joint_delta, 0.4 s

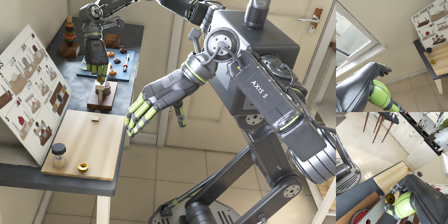R joints 105 52 -113 94 -48 62 112, 454 -195 123, -1 -2 -100, -10 99 -2, 13, tips 16 28 124, 15 67 126, 7 45 62, -10 43 56, -22 42 51. L joints 100 79 -60 116 87 -94 36, 406 358 325, 0 -1 -100, -100 0 0, 96, tips 15 12 123, 21 -106 124, 4 -106 125, -13 -107 122, -28 -104 102. Torso joints 433. Base. Camera 613 987 806, -28 -78 -56, -96 26 13

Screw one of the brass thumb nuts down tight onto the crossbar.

R609570383663292272962487t503513496i502485495m500500500r500499500l501499500 L500499500500499500500500 B500500500
